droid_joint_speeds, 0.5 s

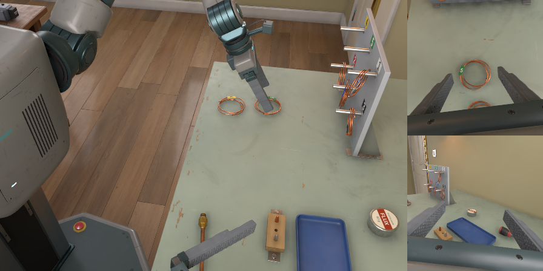R joints 33 17 -4 124 -115 69 -10, 643 -87 181, 59 80 -7, 80 -59 -6, 128. L joints -15 132 -9 134 66 -37 -90, 502 475 49, 44 16 -88, 33 -94 0, 98. Torso joints 529. Camera 638 -363 685, -26 68 -69, 94 35 0

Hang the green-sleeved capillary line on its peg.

[0.00, 0.00, 0.00, 0.00, 0.00, 0.00, 0.00, 0.00, -0.16, -0.07, 0.07, -0.05, -0.14, -0.03, 0.08, 0.23, 0.000]
